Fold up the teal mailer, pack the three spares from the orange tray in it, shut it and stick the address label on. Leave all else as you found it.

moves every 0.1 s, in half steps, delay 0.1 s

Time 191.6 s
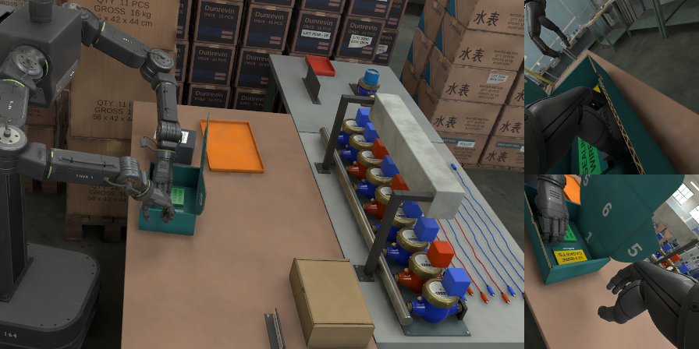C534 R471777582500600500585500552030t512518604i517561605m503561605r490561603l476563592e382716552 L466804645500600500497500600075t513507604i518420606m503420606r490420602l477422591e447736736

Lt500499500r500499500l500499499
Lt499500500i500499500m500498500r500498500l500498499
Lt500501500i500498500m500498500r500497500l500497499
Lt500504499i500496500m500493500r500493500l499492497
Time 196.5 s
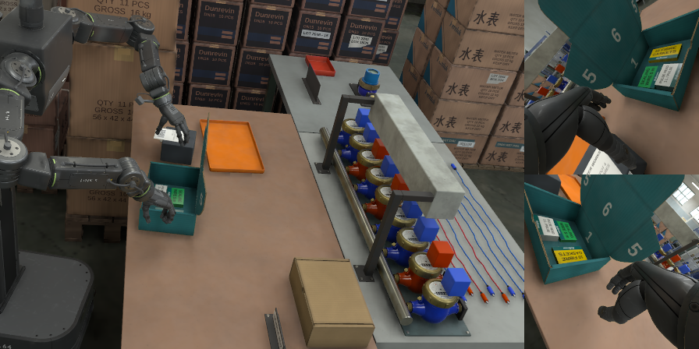C534 R472777582500600500585500553030t512518604i517561605m503561605r490561603l476563592e386717540 L469777689500600500412500547081t513512603i518409604m503409605r490409601l477414587e424723772

R496498531500504500500 L508498532500504500500 B498483507
R494498532 L508498532500504500500 B498483507
R494498532500504500500 L508500532500504500500 B498483507
R496498531 L510500531 B498483507
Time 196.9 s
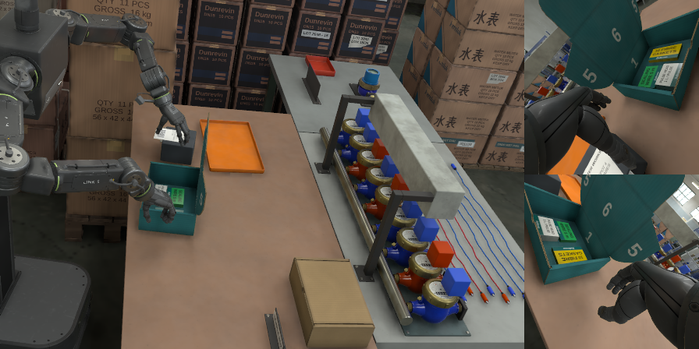C534 R472777582500600500585500553030t512518604i517561605m503561605r490561603l476563592e389718534 L469777690500600500412500547081t513512603i518409604m503409605r490409601l477414587e418721770

R495498534500504500500 L508500532500504500500 B498483507
R497498533500504500500 L508498532 B498483507
R496500531500504500500 L508498532500504500500 B498483507
R496500531500504500500 L509498530 B498483507
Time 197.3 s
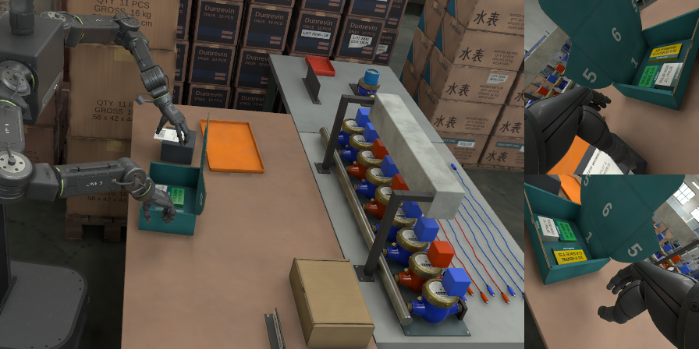C534 R472777582500600500585500553030t512518604i517561605m503561605r490561603l476563592e392719528 L469777690500600500412500547081t513512603i518409604m503409605r490409601l477414587e412720766

R495500529 L509500530500504500500 B498484506
R495498529500504500500 L508500528 B498485506
R496498528 L508500528 B498486506
R495498526 L508498528499502498500 B498487506
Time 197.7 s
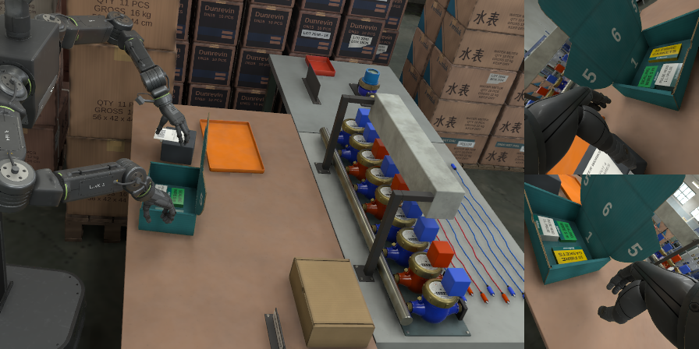C534 R472777582499600500585500553030t512518604i517561605m503561605r490561603l476563592e395720523 L469777690499600500412500547081t513512603i518409604m503409605r490409601l477414587e407719763

R496498524499502498500 L507498526499504498500 B498487505
R495498522 L505498523 B499488505
R496498521500502500500 L504498518 B499489504
R497498518500502500500 L504498518500502500500 B499491504
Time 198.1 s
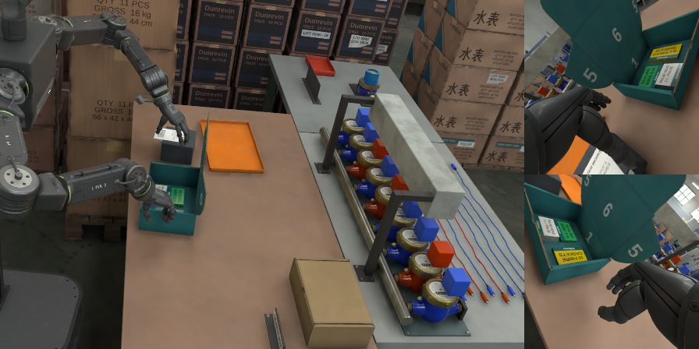C534 R472777583500600500585500553030t512518604i517561605m503561605r490561603l476563592e398721520 L469777690500600499412500547081t513512603i518409604m503409605r490409601l477414587e402718759

R497498518 L504500518 B499492503
R495498515500502500500 L502498515 B499494503
R496498512 L503500512 B499495502
R496498509 L501498509 B499496502
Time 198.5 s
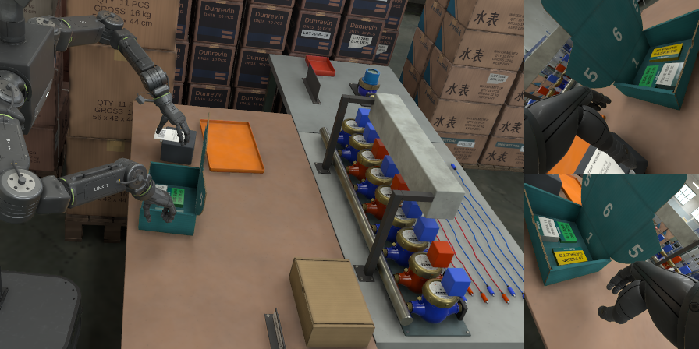C534 R472777583500600500585501553030t512518604i517561605m503561605r490561603l476563592e400722518 L469777690500600499412500547081t513512603i518409604m503409605r490409601l477414587e400717757

B500497501
hold
L499500503
hold
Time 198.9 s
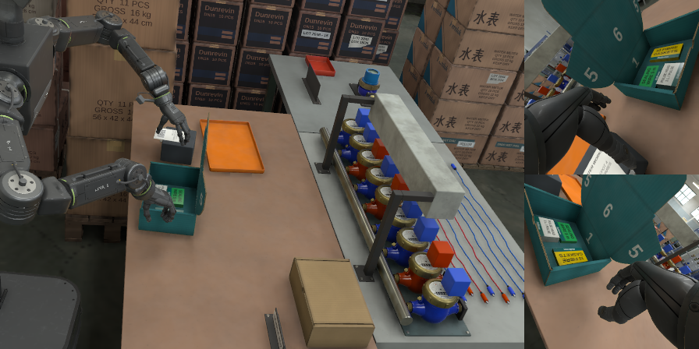C534 R472777583500600500585501553030t512518604i517561605m503561605r490561603l476563592e401722517 L469776690500600499412500547081t513512603i518409604m503409605r490409601l477414587e399717756

hold
hold
R498500501
hold
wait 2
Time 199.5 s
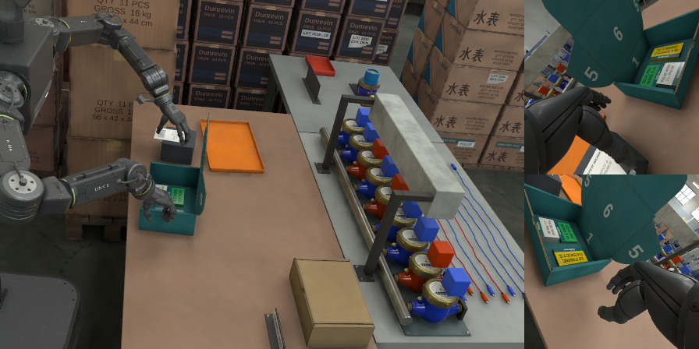C534 R472777583500600500585501553030t512518604i517561605m503561605r490561603l476563592e401723517 L469777691500600499412500547081t513512603i518409604m503409605r490409601l477414587e399717757

R513476499518512506500 L516474499480488505500t500498501i500502501m500501501l499500500
R529454498537524510500 L535448500459474509500t500492502i500508502m500507501r500506501l499506503
R545434496551534513500 L549428500442464512500t500487502i500512502m500512501r500511501l500511505
R550428497557538516500 L554420500436460514500t500487501i500510501m500512500r500511501l500512503
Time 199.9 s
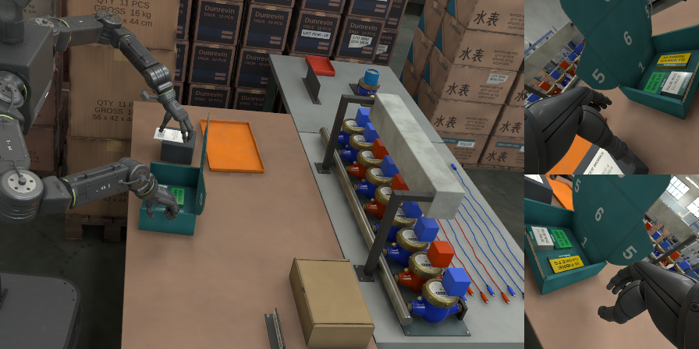C534 R474773584497599510588498547030t512518604i517561605m503561605r490561603l476563592e401722517 L472773690497599488408502540081t513508604i518415605m503413606r490412602l477419589e399717757

R552426496560540517500 L557418500434458515500i500510499m500511499r500512500l500512501
R550426497560540517500 L558418499434458515500i500509499m500511499r500512500l500512500
R550428497560540517500 L560422498436458514500t500498499i500510500m500512500r500511500l500504500
R553430498557536516500 L565428495440462513500t500497498i500512500m500512500r500512500l500504500
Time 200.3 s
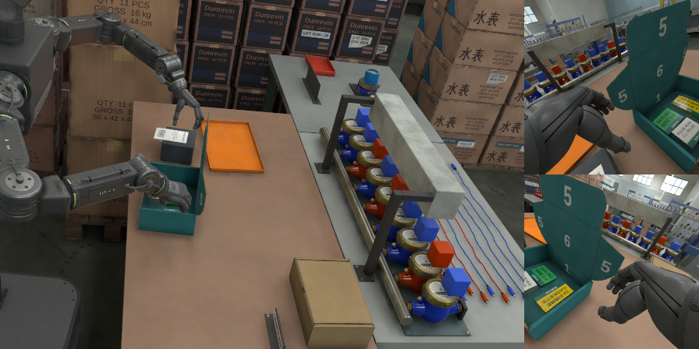C534 R482762584493591542596495526030t512518604i517561605m503561605r490561603l476563592e401721517 L481760689496589454402504517055t513496606i518429605m503429605r490428602l477435592e398716757

R560436503552526515500 L579440491450468510500t500492499i500505500m500505500r500505500
R572446507543514513500 L589454488462476507500t500490500i500505500m500505500r500505500
R592462512531492512500 L571472489477484505500t500497500i500501500m500501500r500503500e545506470
R602476517521476508500 L542486493t500497500i500505500m500503500e532498480
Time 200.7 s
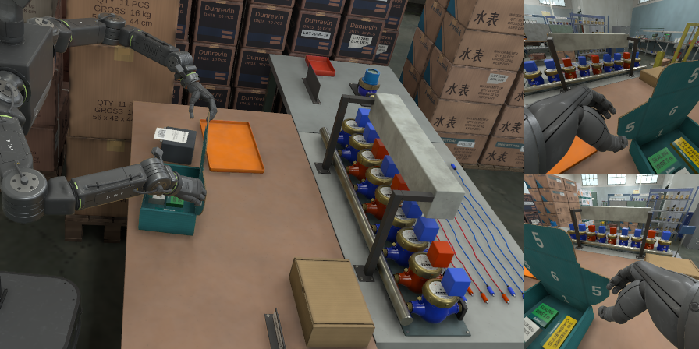C534 R492752585493576565599499512030t512518604i517561605m503561605r490561603l476563592e404722519 L493750687500573432400501500038t513488605i518437605m503438605r490437602l477437592e403717754

R579486517512474504500 L517494497496496500500i500502500m500501500
Lt500495500i500501500
Lt500498500
Lt500494499i500503499m500502500
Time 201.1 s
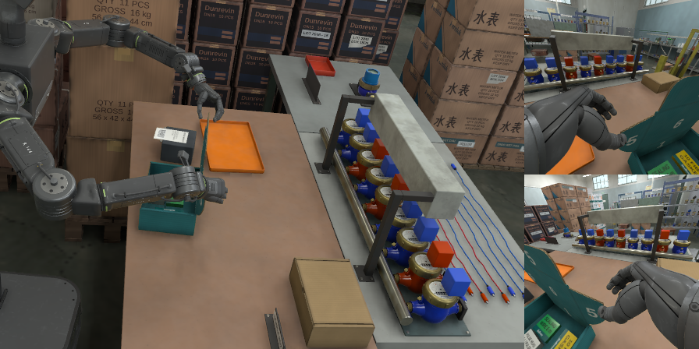C534 R504750588483570569597501524030t512518604i517561605m503561605r490561603l476563592e417726529 L498750686502571429400500497033t513485605i517440605m503439605r490438602l477437592e406717752

Lt500499500i501500500m500499500
Lt500495500i500502500m500501500
Lt500500501i500498500m500499500
Li500498500
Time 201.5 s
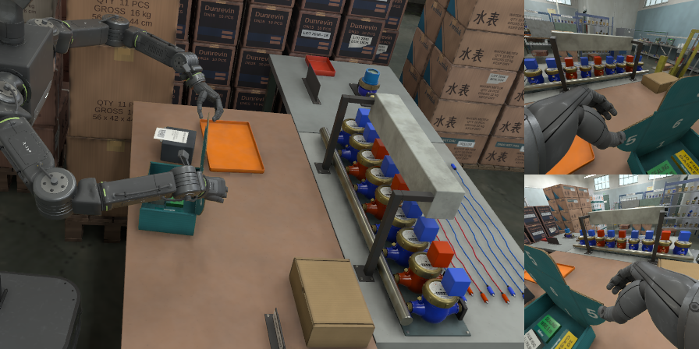C534 R504749588483570569597500524030t512518604i517561605m503561605r490561603l476563592e418726529 L497749686502571430400500497028t513481604i518441605m503440605r490438602l477437592e406717752

R494510513 L497510488t500501500
R488530531 L496530467
R484550550e502516511 L496550448
R482562563 L498562436
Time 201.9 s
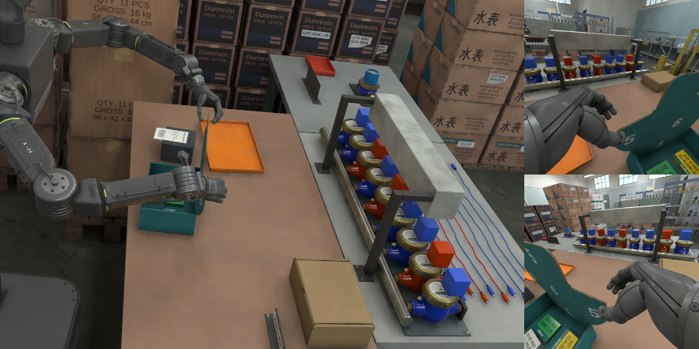C534 R504752590483571569597500524030t512518604i517561605m503561605r490561603l476563592e418727530 L497752684502571430400500497030t513482605i518439605m503439605r490438602l477437592e407717752

R484556554 L499556442
R488536538 L497538462
hold
hold
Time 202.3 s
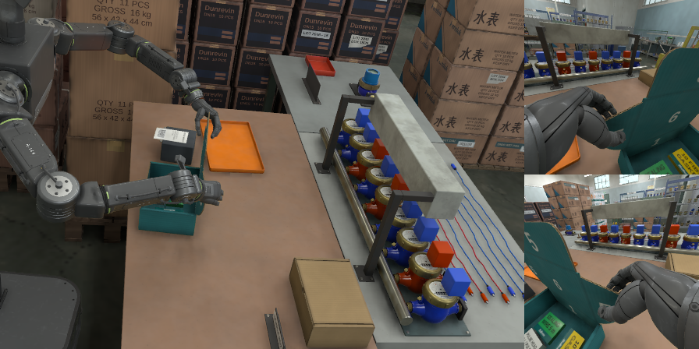C534 R502760598483571569597500524030t512518604i517561605m503561605r490561603l476563592e418730531 L498760676502571430400500497030t513482605i518439605m503439605r490438602l477437592e411720748

hold
hold
L499498498
Rt500505500i500495500m500495500r500494500l500495500 Lt500495500i500504500m500505500r500505500l500505500
R497498499
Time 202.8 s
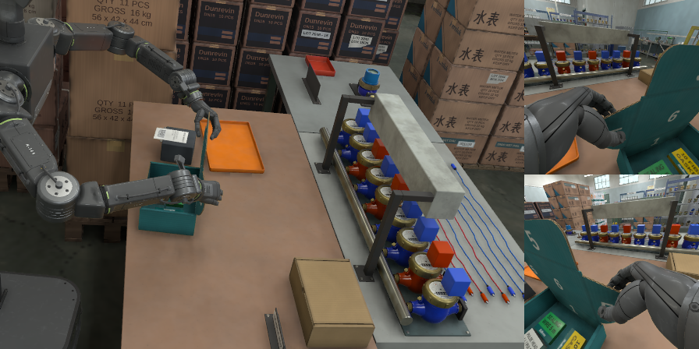C534 R502760598483571569597500524030t512518604i517561605m503561605r490561603l476563592e418730532 L497760675502571430400500497030t513482605i518439605m503439605r490438602l477437592e411721748

Ri500495500m500495500r500494500l501495500 Lt500495500i500504500m500505500r500505500l500505500
Rt500504500i500495500m500495500r500494500l501495500 Lt500495500i500504500m500505500r500505500l500505500
Ri500495500m500495500r500494500l500494500 Li500504500m500505500r500505500l500505500
Rt500504500i500495500m500495500r500494500l500495500 Lt500496500i500504500m500505500r500505500l500505500
